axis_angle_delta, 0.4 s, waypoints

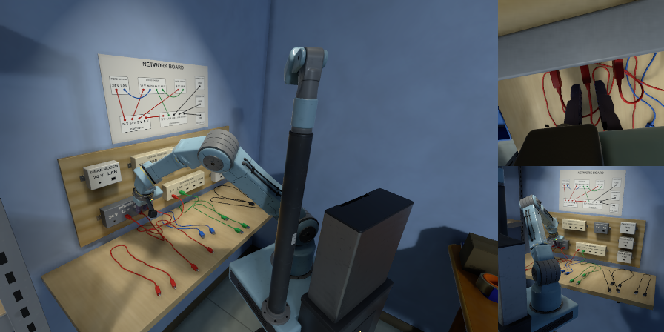R 479 458 985, 40 17 -90, 39 -92 0, 19. Base. Camera -395 556 1496, 76 -54 -36, -56 -83 6

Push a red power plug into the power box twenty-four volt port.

position: -7.0 -1.5 2.0; rotation: -0.01 0.00 1.00 27.5
base: 0.0 0.0 0.0
